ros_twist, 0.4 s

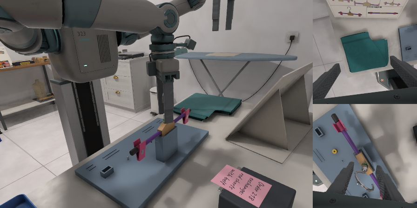R 594 -93 164, 1 0 -100, 81 -59 1, 56. L 560 369 396, 0 0 -100, 0 -100 0, 128. Camera 918 -494 396, -62 70 -36, 76 65 -5

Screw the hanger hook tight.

right_twist: {linear: {x: 0.001, y: 0.001, z: 0.001}, angular: {x: 0.00, y: 0.01, z: 0.02}}
right_gripper: {position: 0.004}
left_twist: {linear: {x: 0.000, y: 0.000, z: 0.000}, angular: {x: 0.00, y: 0.00, z: 0.00}}
left_gripper: {position: 0.128}
